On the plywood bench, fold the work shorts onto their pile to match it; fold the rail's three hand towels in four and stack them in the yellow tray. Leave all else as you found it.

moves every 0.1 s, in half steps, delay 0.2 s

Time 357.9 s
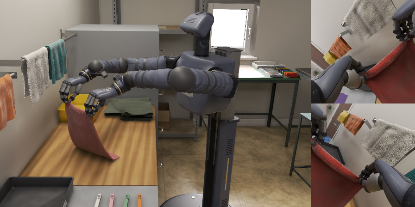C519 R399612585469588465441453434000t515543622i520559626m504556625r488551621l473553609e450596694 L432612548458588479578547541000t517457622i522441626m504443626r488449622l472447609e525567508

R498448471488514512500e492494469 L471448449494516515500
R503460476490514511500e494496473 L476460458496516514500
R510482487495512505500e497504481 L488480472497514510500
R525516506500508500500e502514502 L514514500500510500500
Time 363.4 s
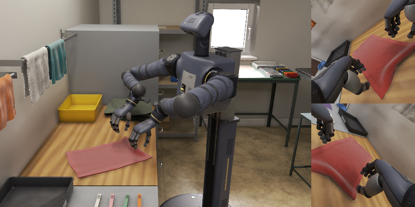C519 R458662613493600494422491439036t515522624i521572626m504573625r487573621l473575609e460615710 L483662571492600498596509526036t515479624i521428625m504427625r487427622l472425609e527590503

R498494500t500496500i500503500m500503500r500503500l500503500 L498494500t500504500i500496500m500496500r500496500l500496500
R483478492i500502500m500502500r500502500l500503500e489480492 L483478492
R464464481t501497500i500502500m500502500r500502500 L466464481i500498500
R455470474500498498500 L455470474502498500500
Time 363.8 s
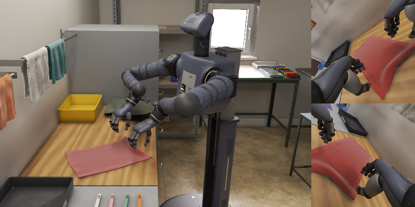C519 R457660612493600494422491439043t514518624i521576626m504576625r487576621l473578609e460614709 L482660570492600498596509525044t515483624i521424625m503423625r487423622l472421609e528588503

R454486471499498496500 L450486471504498501500e516482490
R454500469 L448500470506498501500e513492492
R454508469496500497500 L448508470506498501500e511498491
R456518468497500495500 L448518468506498501500
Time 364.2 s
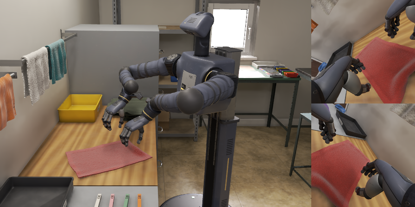C519 R447656606495600493422492438046t515516624i521577626m504577626r487578621l473580609e457611706 L471656565492600500596508527045t515483624i521423625m503423625r487422622l472421609e531584501

R456524466497500495500 L446524466506498501500
R466528469 L456528472504498501500
R475524478498500498500 L467524479502498500500
R487514490 L483514490502498500500
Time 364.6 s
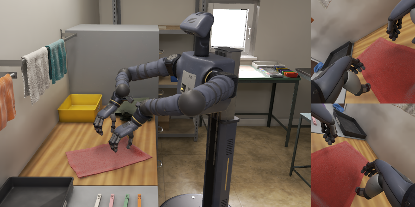C519 R439660600498600492422493438046t515516624i521577626m504577626r487578621l473580609e455613701 L462660559492600504596507528045t515483624i521423625m503423625r487422622l472421609e532586500

R496504497498500500500
R502500500
hold
L500502500
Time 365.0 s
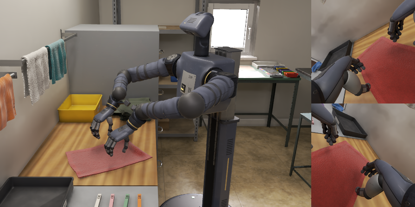C519 R437663598499600491422494438046t515516624i521577626m504577626r487578621l473580609e455614699 L458663557492600505595507529045t515483624i521423625m503423625r487422622l472421609e531588500

R500506500 L498508502
R498514502t500501500 L498514502
R498524502500502500500 L495524503
R498530502i500499500m500499500r500499500l500499500e503508496 L494530503t500499500r500501500l500501500e489514509
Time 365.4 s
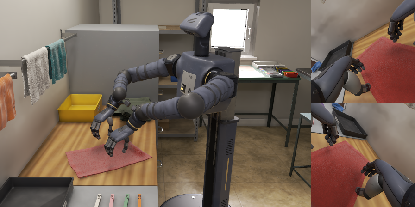C519 R437664598499600491422493438046t515516624i521577626m504577626r487578621l473580609e455615699 L458664557492600505595507529045t515483624i521423625m503423625r487422622l472421609e531589501

R498534502500504502500 L496532501500500502500i500501500m501501500e491516507
R498534502 L498534500e493522507
R502534502498502500500 L500534500m500501500e493522507
R500530500 L500532502
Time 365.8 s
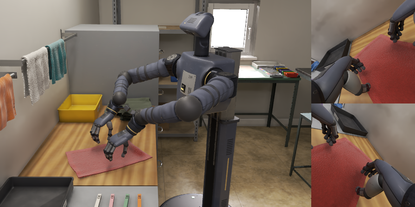C519 R436671598498600491421493440044t515517624i521576626m504576625r487577621l473579609e456618699 L457671557491599505595507530044t515482624i521424625m504423625r487423622l472421609e529593502

R500528502 L500526500
R500518500 L498518500
R502510500 L500510500
hold
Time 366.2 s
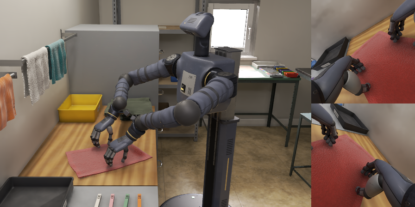C519 R436677598498599490420493440044t515517624i521576626m504576625r487577621l473579609e457620699 L457677557491599505595507529044t515482624i521424625m504424625r487423622l472421609e528597503

R500500500 Lt500501500
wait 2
R500502500t499500500 L500502500
R500504500 L500504500
L500504500t500501501
L500504500
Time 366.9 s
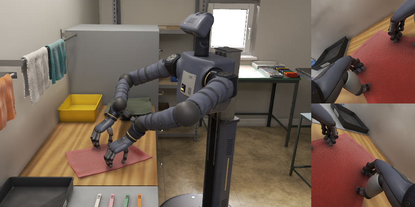C519 R436677598499599490420493440044t515517624i521576626m504576625r487577621l473579609e457621699 L457677558491599505595507529044t515483624i521424625m504424625r487423622l472421609e528597503

R500504500
Ri500499500r500497500l500497500 L500506500t500498500i500502500m500502500r500502500l500502500
Rt501510499i500494499m500497499r500493500l500493500 Lt500493499i500503500r500506500l500506500
R498504500t502520496i500489498m500494499 Lt500498499i500502500r500502500l500502500
R498506500t502526493i500486497m500492498 Lt501490499i500504500m500502500r500504500l500504500
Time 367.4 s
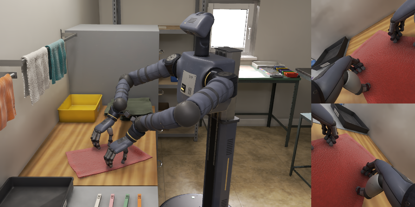C519 R436677598499599490420493440043t515518624i521576626m504576625r487575621l473577609e457621699 L457677558491599505595507529042t515482625i521425625m504425625r487424622l472423609e528597503

Rt501516496i500491498m500494499r500496500l500496500 Lt500501500i500500501m500501500r500498500l500498500
Rt500503500i500497500m500496500r500495500l500495500 L500506498i500499500
R500502500t499494503r500494500l500494500 Lt500504501
R500504498t499492503i500501501l500495500 Lt500504501
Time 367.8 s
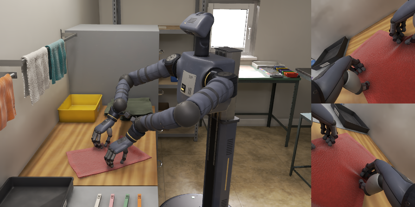C519 R436678598499599490420493440009t517541619i521562623m504569624r487568621l473570609e458621699 L457678558491599505595507529035t515477624i521427626m504427625r487427622l472425609e528597503

Rt499493503i500501501m500498501r500496500l500496500 Lt500505501
R500506500t500494502
Rt500494502i500501501 Lt499506501
Rm500499500r500498500l500498500 L500508500
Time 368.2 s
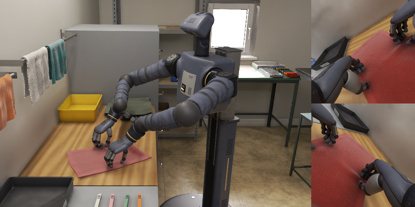C519 R436678598498599489420492440015t516534622i521563625m504566625r487562621l473564609e458621699 L457677557491599505595507529037t515478624i521426625m504427625r487425622l472424609e528597503

Lt499502500i500503500m500502500r500503500l500502500
Rt499494501i500502500m500501500r500502500l499502500 L502508500t500491499i500504500r500506500l500505500
R500508500t499491501i500506500m500503500r500508500l499508500 Lt502480495i500509498m500505499l500505500
Rt499489502i500508501m500505501r500511500l500510500 Lt502474492i500512497m500506498r500504500l500504500
Rt499489502m500505501l500508500 Lt501484496i500508498m500505499r500503500l500504500
Rt499488502m500505500 Lt500499500i500502500r500504500l500504500
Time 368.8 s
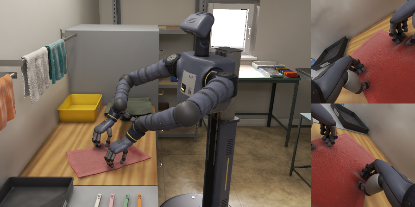C519 R436678598498599489420492440020t516532622i521567625m504567625r487566621l472568609e458621698 L457678558491599505595507529020t516466622i521433624m504430624r487431622l472428609e528598503

Rt499487502i500501500m500504500l500502500 L500504500t499507504m500502501r500504500l500505500
Rt499487502 Lt499508503i500498501r500504500
R502508502t500487502 Lt499507503m500501501l500503500
Rt500487502m500499501 L500506500t499506502i500498501r500503500l500502500
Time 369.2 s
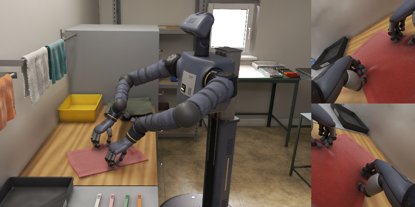C519 R436678598498599489420492440030t515527623i521571626m504573625r487572621l472574609e457621698 L457678557490599505595508529010t516461621i521437623m504433624r487435622l472433610e528598503

Rm500499500 Lt499506502i500498501
Rt499489501 L502508500l500501500
R502508502t499497501i500498500m500497500r500498500l500498500 Lt499506502
Rt500509498i500494498m500497499r500494500l500494500 Lt499507502i500498501m500499501r500499500l500499500
Rt501521494i500488497m500495498 Lt499510502i500497501m500498501r500495500l500495500
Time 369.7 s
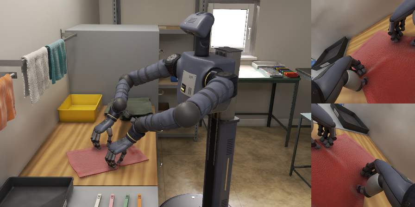C519 R436677598498599490420492440035t515522625i521571626m504572625r487572621l472574609e457621698 L457678557490599505595508529014t516463622i521435625m504434625r487438622l472436609e528598503

Rt503529491i499486496m500493498r500495500l500495500 L502508500t499511502i500496501m500497501r500493499l500493500
Rt502519494i499491498m500495499 Lt500512502m500497500l500494500
Rt500504500i500497500m500497500r500497500l500497500 L502506500t500512502i500497500m500497500
R500504500t500497502i500499501m500499501r500496500l500496500 Lt500513502i500497500
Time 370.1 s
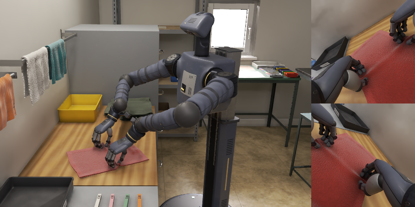C519 R436678598499599490420493440005t517543619i520559623m504566623r487565621l472567609e458621698 L457678558490599505595508529019t515467623i521433625m504433625r487433621l472431610e528598503

Rt499495502i500500501r500496500l500496500 L502508500t500513502
Rt499494503m500499501r500496500l500496500 Lt499512502i500499500m500499501
R500506500t499494503i500501501 Li500501500
Rt499494502i500502501 Lt499504501i500504500m500503500r500502500l500502500
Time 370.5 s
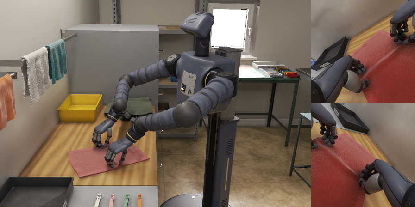C519 R436678598498599490420492440007t516539621i520559624m504564624r487561621l472562609e458622699 L457678558490599505595508529028t515473624i521430625m504430625r487431621l472429610e528598503

Rt499493502i501503501m500501501r500501500l500501500 L504508499t501491498i500506499m500503499r500505500l500505500
Rt499491502i501505501m500502501r500505500l500505500 Lt502478494i500511497m500506498
Rt499490502i500506501m500503501r500507500l500507500 L500508498t503473491i500513496m500507498r500504500l501504500
Rt499489502r500506500l500506500 Lt501483494i500508497r500503500l501503500
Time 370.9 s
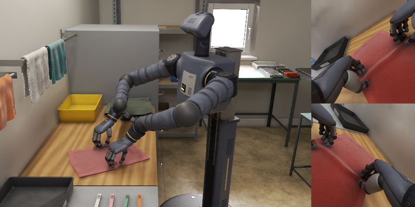C519 R436678598498599489420492440011t516537623i521562625m504564625r487561621l472563609e458622698 L457678558491599505595507529016t516466622i521437624m504433625r487435621l472433610e528598503

Rt500489502i500504500 Lt500496499i500503500r500504500l500504500
R502506502t500488502m500502501 L500504500t499501501i500501500m500502500
Rt500488502 L500506500t499504502i500500501r500503500
Rt499489502 Lt499505502m500501501l500502500
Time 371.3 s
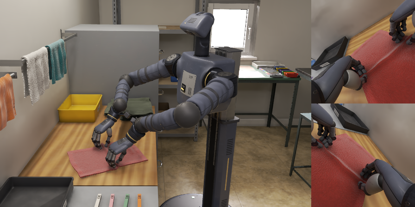C519 R436678598498599489420492440019t515532623i521566625m504566625r487567621l473569609e458621698 L457678557490599505595508529004t517457620i521440624m504437624r487438621l472437610e528598503

Rt499490501i500499500m500502500 Lt499506502i500499501
Rt499497501i500497500m500498500r500498500l500498500 Lt499506502r500501500
Rt500509498i500495499m500497499r500495500l500495500 Lt499506502i500498501r500500501l500499500
R500508502t502521494i500490497m500493498 Lt499508502i500497501m500499501r500497500l500496500
Rt503530488i499486495m500492496r500496500l500496500 Lt499509502i500496501r500495500l500495500
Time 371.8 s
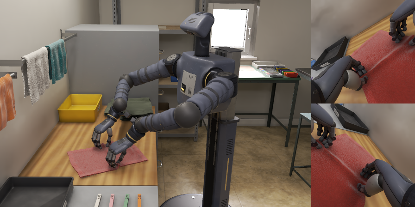C519 R436678598498599490420492440024t515527624i521566625m504567625r487567621l473568609e458621698 L457678557490599505595508529008t516461622i521440624m504437625r487440621l472439610e528598503

R498504500t502523490m500493497 Lt499506502i500498501r500499500l500499500
Rt501515493i499491497m500494498r500498500l500498500 L502506500t500500501i500502500m500501500r500504500l500505500
R500504500r500498500 Lt500493498i500505498m500502499
Rt502515494i500490497m500496500r500498500l500498500 Lt501489497i500508498m500504499
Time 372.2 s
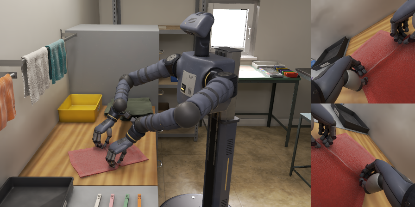C519 R436678598498599490420493440001t516544620i520559623m504560623r487561621l473563609e458622699 L457678558490599505595508529012t516464623i521438625m504437625r487438622l472436610e528598503

R498504500t502513495r500498500l500498500 Lt500493498i500505499m500503499r500502500
R498506500t501510496i500491498r500497500l500497500 Lt500497499i500502500
Rt500506498i500493498m500498500 Lt500499500m500502500r500502500l500501500
Rt500502500i500495499r500498500l500498500 Lt500501500i500501500m500501500
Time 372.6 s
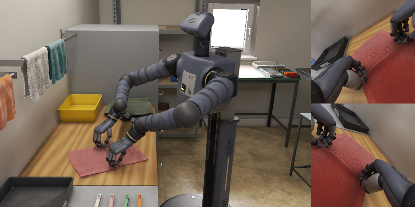C519 R436678598498599490421492440000t517544620i521559624m504558623r487558621l473559609e458622699 L457678558490599505595508529005t516460622i521442625m504439624r487442622l472440610e528598503

Rr500498500 L500508500t500499500
Rt500509497i500492498m501497500l500499500 Lt500493497i500505498m500503499l500501500
Rt501513494i500490496m501496499 Lt501485494i499508496m500505498
Rt502518491i499487495m501494498l500499500 L500506500t502478490i499512495m501507498
R500506500t502519491i499486495m500494498r500499500 Lt502478490i499513495m501507498
L500506498
Rt502520491m500494498r500499500l500499500 Lt502478489m500506498r500501500l500501500
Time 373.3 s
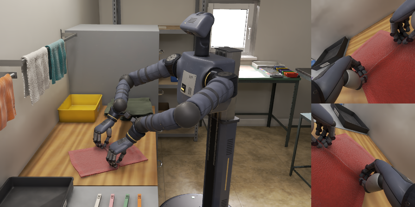C519 R436678598498599490420492440000t517544621i521559624m505557624r487556621l473557609e458622699 L457678558490599505595508529001t516458622i521442624m504441624r487444621l472442610e528598503

Rt502520490i499485494m500493497r500498500 Li500515495
Rl500498500 Lm500506498r500501500
Rt502520490i500484494 Lt502478489l500501500
Ri500484494 Lt502477489i498515494m500507498r500501500
Ll500501500
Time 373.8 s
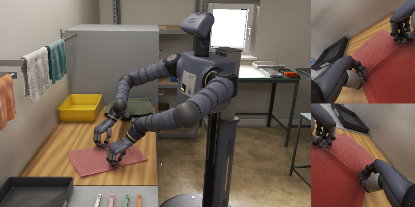C519 R436678598498599489421492440000t517544621i520559625m504557624r487554622l473556609e458622698 L457678558490599505595508529000t516457622i522442625m504442624r487445621l472443610e528598503

Rm501493498 Lr500501500
Lt503477489i499516494r500501500l500501500
Rt502521490r500499500 Lm501507497
Ri499484494m500493497
Rl500499500 Lr500501500l500501500
Rr500499500 Li498517493
R500504502i498483494 L500504500
R500492502500500500500t501522489 L500492500500498500500
R498476502500498502500m501492497 L500476500498498502500
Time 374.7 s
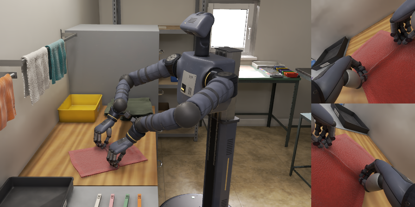C519 R436678598498599489421492440000t517544622i521559625m504556624r487552622l473554609e458622699 L457678558490599505595508529000t516457622i522442625m505442624r487447621l472445610e528598503

R496452501497498506500i499483493r500499500l500499500 L500452502497500506500m500507497
R496434501495496507500 L503436506497500508500e507466491
R495432503493496507500t502523488i500482493 L503432508497500508500e503464496
R491436505493496505500 L501436510497500508500t503476488e503468496
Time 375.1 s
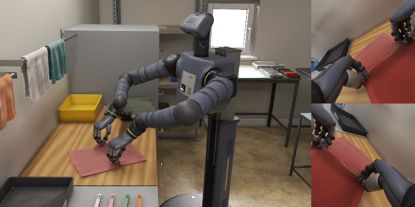C519 R435669598495599488422488439000t517544622i520559625m504555624r487551622l473553609e457618701 L457669558487599503595512530000t516457622i522442625m504443624r487447621l472445610e529594502

R489440507495496505500 L498440512499500508500e500472498
R487442506495494507500e501482510 L500442514499498508500e498472502
R489446509493492507500m500492496e501474522 L501444518497496510500e489476505
R486446512491490507500 L501448524494494511500e482482514
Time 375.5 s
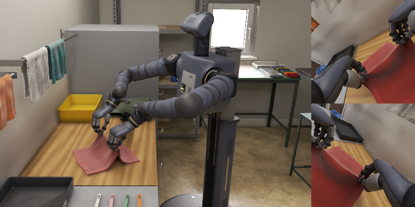C519 R433656599491598483425482437000t518544622i523558626m504555625r487551622l473553609e457613704 L457656560481598501594518530000t516456622i522442625m504443624r487447621l472445610e530587501

R479446519491488509500 L499448538494492511500e466482528
R474448525491488509500 L499448550494488513500e452484540
R470448530489486509500r500499500 L498448560494486513500e442484550
R467450534488486510500 L498450568494486513500e437484560
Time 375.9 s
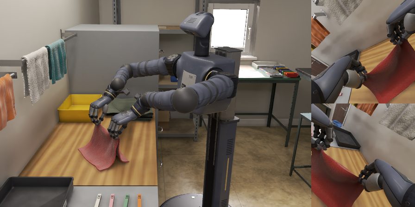C519 R429645603486596476431473432000t517544622i523558626m504554624r487551622l473553609e459606712 L456645568472596496590527535000t516456622i522442625m504443624r487447621l472445610e523584507

R465454533488486510500 L496456568494488513500r500501500e438486566
R466462529489486509500m501493497l500499500 L495462562494488513500e444490567
R467472522489486509500 L496472546494486513500e453494564
R470486514489486509500 L496486530494486511500
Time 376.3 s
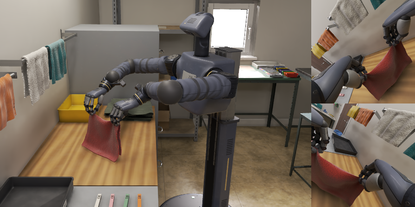C519 R422635609483593466441463428000t518544622i523558626m504554625r487550622l473553609e463601721 L455635581464593489583537542000t516456622i522441625m504443624r487448621l472445610e510581520

R472506496493490505500 L488508502497490508500
R473528478498494502500t501523488 L481528479
R473544462 L475542462500498500500
R474548454500498500500 L472548454500498500500
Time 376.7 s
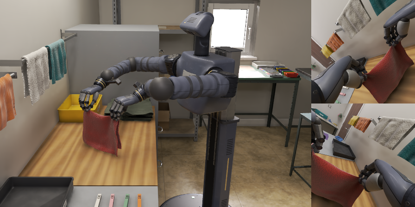C519 R415635609482590460448457426000t518544622i523558626m504554625r487550622l473552609e463600721 L453635583460590484577543547000t516456622i522441625m504443625r487448621l472445610e506582526

R472542454500498502500 L470542451500496500500e516516476
R470534455500496502500 L470534455500496500500e513508482
R470530455 L470528455500494502500
R468528453500498500500 L470530453500494500500
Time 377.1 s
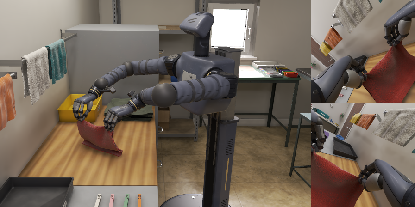C519 R409645599483590460450457425000t518544622i523558626m504554625r487550622l473552609e458606711 L446644573460590483576543549000t516456622i522441625m504443625r487448621l472445610e509586521

R470532453500498500500 L470532451500496500500
R468532455500496500500 L470534453500496500500
R470534457 L472536458500496500500e507516493
R471536460500498502500 L471536460500496500500e505512495
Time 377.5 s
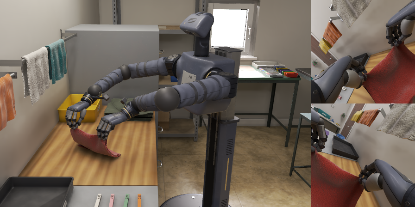C519 R402651589484590460452457423000t518544622i523558626m504554625r487550622l473552609e453608700 L440651563461590481574543551000t515456622i522441625m504443625r487448621l472445610e512590518

R473540460500498502500 L473538460500496502500e505516495
R471542460500498500500e486502441 L473540460500496502500
R471538460498498500500e490502440 L474540458500494500500
R471540462500498502500 L474540458
